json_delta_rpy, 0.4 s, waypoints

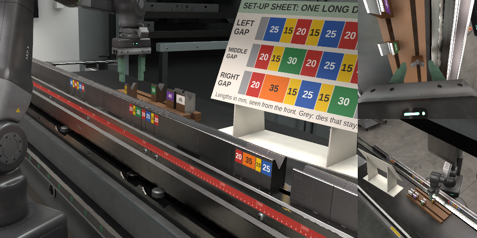R 545 -47 102, 0 0 -100, -90 44 0, 55. Base. Camera -598 -863 339, 84 47 -25, 50 -87 3

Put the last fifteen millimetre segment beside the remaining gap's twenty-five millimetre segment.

{"arm": {"position": {"x": -0.2, "y": 0.2, "z": -56.4}}}
